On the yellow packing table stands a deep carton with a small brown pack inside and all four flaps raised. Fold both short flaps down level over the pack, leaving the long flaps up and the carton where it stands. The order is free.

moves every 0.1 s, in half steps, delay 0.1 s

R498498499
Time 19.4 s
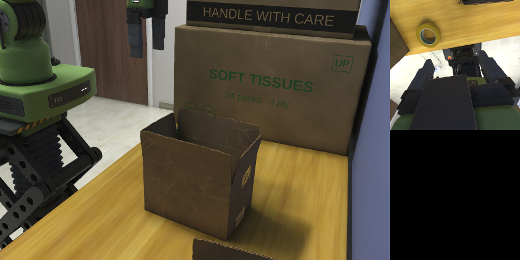C525 R475550461500600500460500408094e419461477

R501502489500490500500
R506508476500474500500
R514514460500458500500
R519520445500442500500
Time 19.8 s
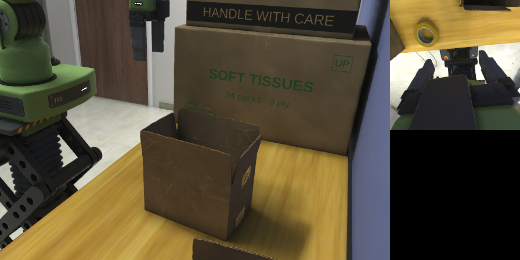C525 R476551458500600500473500404094e421462476

R521526437500436500500
R523528438501434498500
R522530439499432497500
R520532438498432499500
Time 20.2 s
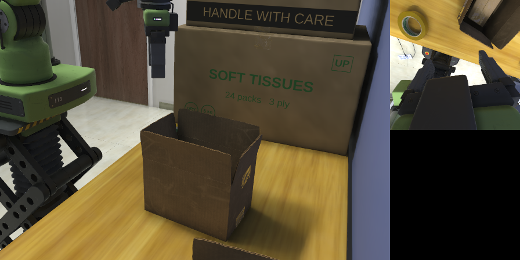C525 R482558443500600500528500404094e431470469

R521536441498432499500
R520538443501434498500
R518538451501438498500
R515538458498444499500
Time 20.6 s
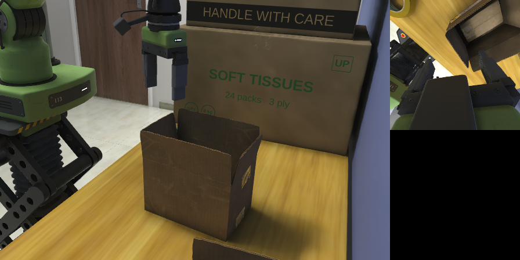C525 R487566432500600501567501425094e437476464

R509532469498456499500
R506522479499468497500
R502512487499482497500
R500504496500492500500
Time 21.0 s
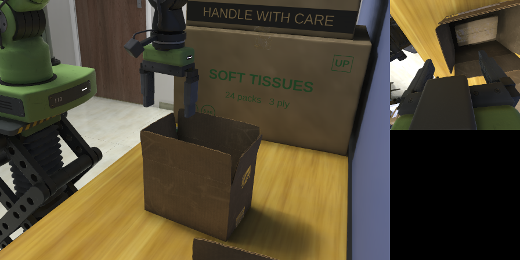C525 R489573425500600500586500450094e443483459

hold
hold
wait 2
R496496500
R496494500
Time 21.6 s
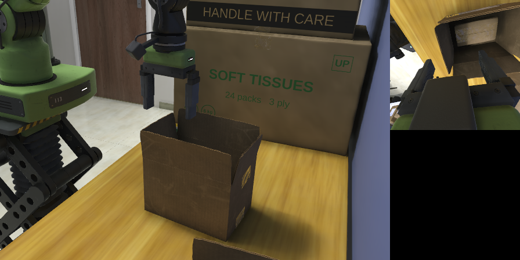C525 R489573425500600500587500451094e443484459

hold
hold
R498504499
R503530499498502499500
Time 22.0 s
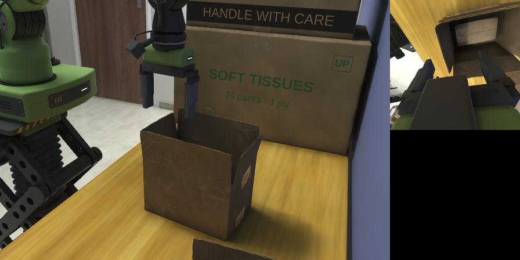C525 R489573425500600500587500451094e443484459

R509554496
R519550489
R526530484
R533514479
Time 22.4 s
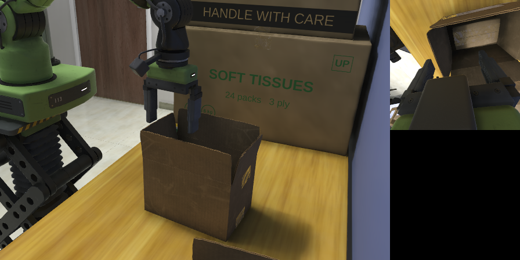C525 R492582424500600500586500450094e447489457

R542506474
R543512473
R541522474
R532528481
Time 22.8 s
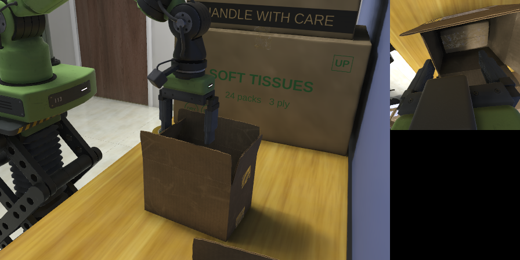C525 R502586418500600500587500450094e452504450

R522530487
R513526493
R507520495
R502512496
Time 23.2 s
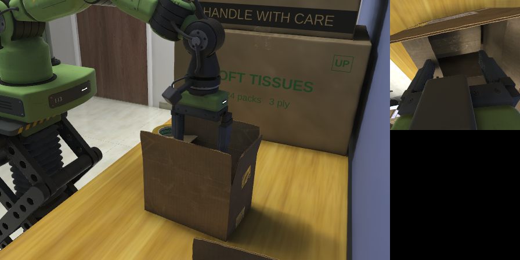C525 R506592415500600500586500450094e454513448

R498506499
hold
R497498501
hold
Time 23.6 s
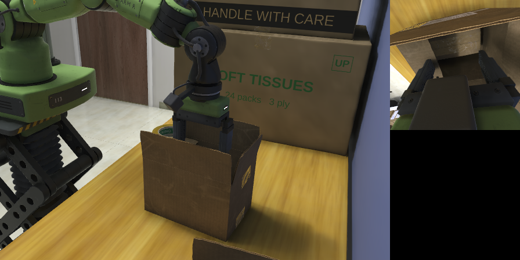C525 R507594415500600500586500450094e454514448

hold
R504474497496500491500
R511448492490500484500
R529432483487498478500
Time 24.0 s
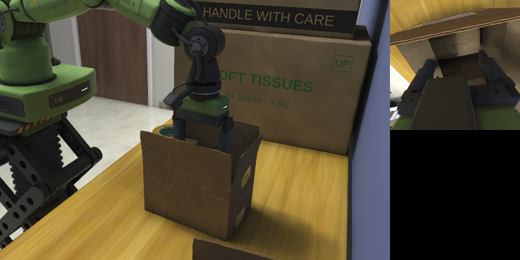C525 R508590414504600497586495450094e453507449

R550434472484498474500
R569454461484500474500
R572482460486500475500
R545516474492500485500
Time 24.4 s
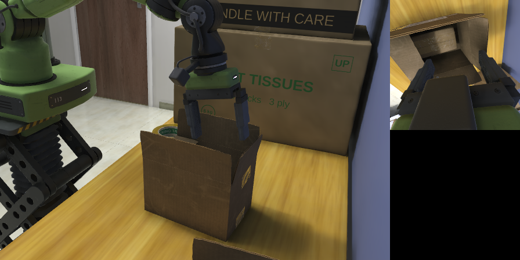C525 R518579409521597487584476452094e453506450

R511536492
R486534506504500506500
R469520516507500513500
R457506523511500519500
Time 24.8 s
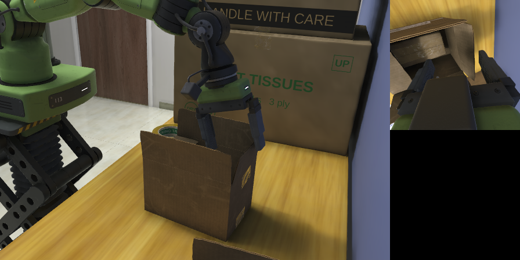C525 R523585406525596485583471453094e454513448

R450496528513500522500
R450500528515500523500
R453512525515500523500
R460522520511500517500
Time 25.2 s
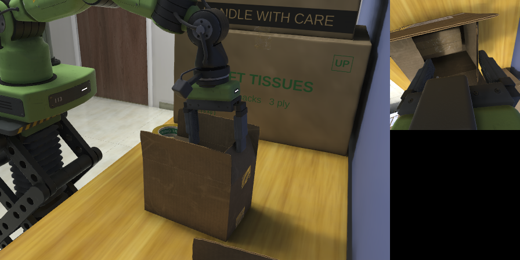C525 R513586412510599494586489451094e454512448

R470528514508500511500
R481524511504500506500
R487520507
R494512504
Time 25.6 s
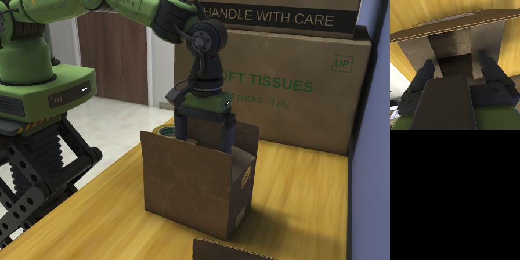C525 R507592415500600500587500451094e454514447

R496506500
hold
hold
hold
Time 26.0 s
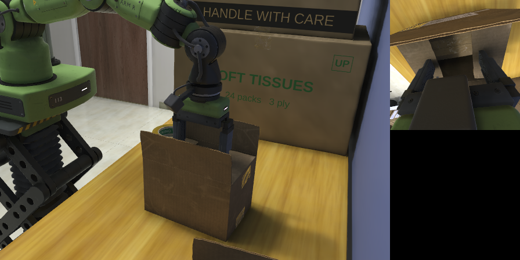C525 R507594415500600500587500450094e454514447

R497470501
R496438503
R492412503
R486398506
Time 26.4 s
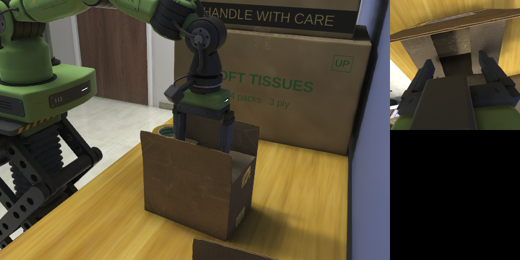C525 R507586416500600500587500450094e452508448

R478394511
R471400517
R469420518
R470446514
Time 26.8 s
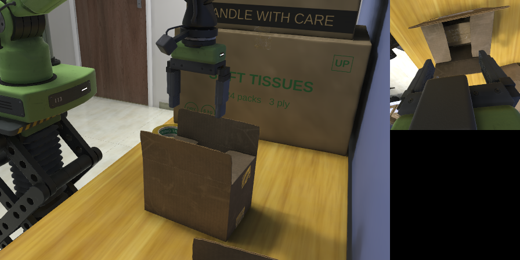C525 R502564418500600500587500450094e446493452

R482472509
hold
hold
hold
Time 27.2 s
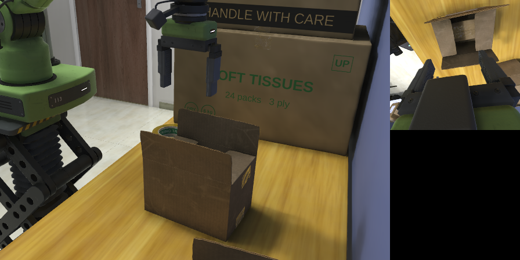C525 R499559420500600500587500451094e445490453

hold
hold
hold
hold
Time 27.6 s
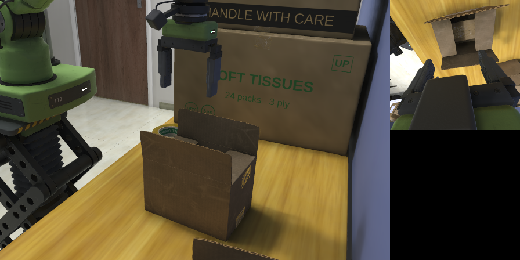C525 R499559420500600500587500450094e445490453

hold
hold
hold
hold
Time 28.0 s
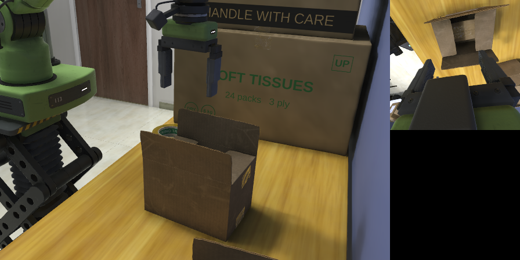C525 R499559420500600500587500450094e445490453

done
